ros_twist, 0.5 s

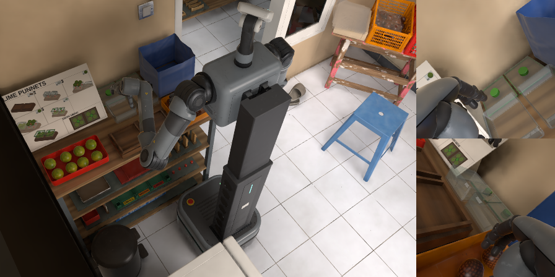R 374 68 57, 11 7 -99, 85 50 13, 64, tips 17 7 124, 27 87 125, 6 87 125, -13 41 66. L 464 318 189, 0 -1 -100, -100 -2 0, 96, tips 17 13 122, 29 -106 123, 6 -107 125, -18 -107 121. Base. Camera -754 814 1726, 43 -37 -82, -57 -82 7

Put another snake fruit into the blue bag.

right_twist: {linear: {x: -0.003, y: 0.004, z: -0.052}, angular: {x: 0.00, y: 0.00, z: -0.03}}
right_gripper: {position: 0.064}
right_thumb: {thumb_x: 0.000, thumb_y: 0.000, thumb_z: 0.000}
right_index: {index_x: 0.000, index_y: 0.000, index_z: 0.000}
right_middle: {middle_x: 0.000, middle_y: 0.002, middle_z: 0.000}
right_ring: {ring_x: 0.000, ring_y: 0.000, ring_z: 0.000}
left_twist: {linear: {x: 0.000, y: 0.000, z: 0.000}, angular: {x: 0.00, y: 0.00, z: 0.00}}
left_gripper: {position: 0.096}
left_thumb: {thumb_x: 0.000, thumb_y: 0.000, thumb_z: 0.000}
left_index: {index_x: 0.000, index_y: 0.000, index_z: 0.000}
left_middle: {middle_x: 0.000, middle_y: 0.000, middle_z: 0.000}
left_ring: {ring_x: 0.000, ring_y: 0.000, ring_z: 0.000}
cmd_vel: {linear: {x: 0.000, y: 0.000}, angular: {z: 0.000}}
